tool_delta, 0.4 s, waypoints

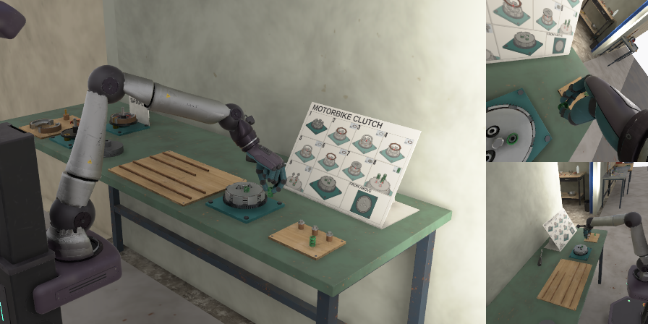R 81 688 1595, 0 100 0, 96 0 -28, 9, tips 15 34 124, 24 56 125, 6 59 125, -10 43 57, -22 41 51. Base. Camera 787, 0 36 93, 100 0 0

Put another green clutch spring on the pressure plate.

R577424495500500501491t500507498i499496499m500497499r500500500l500500500 B500500500
